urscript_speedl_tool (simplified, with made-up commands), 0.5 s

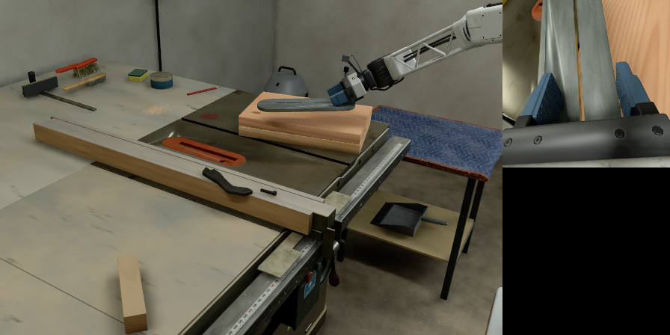R 296 631 1747, -87 50 0, -1 -1 100, 64. Camera 1672, 1 46 89, 100 -2 0

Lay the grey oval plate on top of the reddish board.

speedl(in_tool([-0.047, 0.198, -0.035, -0.21, 0.02, 0.13]), a=5)
rq_move(108)
